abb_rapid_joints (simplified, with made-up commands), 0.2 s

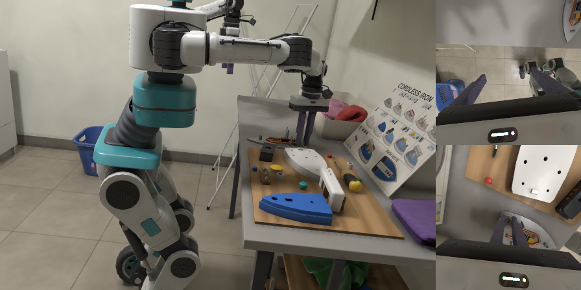R joints 93 4 -107 64 -81 77 -36, 533 -10 29, 1 -1 -100, -100 -8 -1, 18. L joints 111 85 -84 129 -71 109 -133, 300 355 211, 0 0 -100, 0 -100 0, 128. Torso joints 302. Base. Camera 24 -1151 451, 16 92 -36, 99 -14 10
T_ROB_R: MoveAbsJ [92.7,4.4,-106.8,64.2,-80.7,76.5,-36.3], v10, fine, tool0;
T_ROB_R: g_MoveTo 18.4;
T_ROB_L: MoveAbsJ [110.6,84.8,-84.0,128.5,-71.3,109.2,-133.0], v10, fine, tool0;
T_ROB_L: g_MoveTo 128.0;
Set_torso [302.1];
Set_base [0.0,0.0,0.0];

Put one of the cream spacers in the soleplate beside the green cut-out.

T_ROB_R: MoveAbsJ [92.6,4.4,-106.9,64.2,-80.8,76.4,-36.2], v10, fine, tool0;
T_ROB_R: g_MoveTo 33.4;
